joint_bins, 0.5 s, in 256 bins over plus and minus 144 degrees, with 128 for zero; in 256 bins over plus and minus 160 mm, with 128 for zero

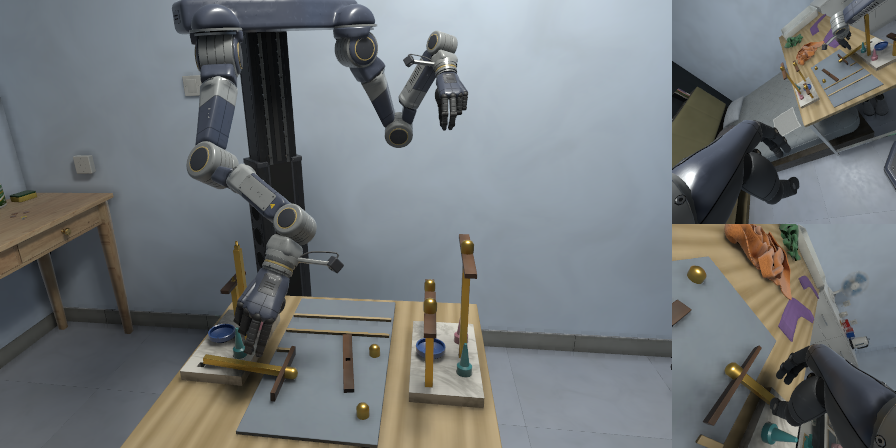R joints 29 40 -57 44 -9 -68 62, 566 -375 85, -23 -25 -94, 72 -69 1, 28, tips 15 25 124, 24 68 126, 6 68 125, -10 41 66, -21 39 59. L joints 83 34 -39 124 67 -115 -27, 332 331 391, -1 0 -100, -87 50 1, 37, tips 15 -21 125, 23 -73 125, 6 -72 125, -10 -40 66, -22 -39 59. Torso joints 740. Base. Camera 1321 -655 605, -80 49 -34, 54 84 -5

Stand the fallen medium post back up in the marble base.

127 128 128 127 128 128 128 73 128 128 128 128 128 128 128 128 128 128 128 128 128 128 128 128 128 128 128 128 128 128 98 128 128 128 128 128 128 128 128 128 128 128 128 128 128 128 128 128 128 128
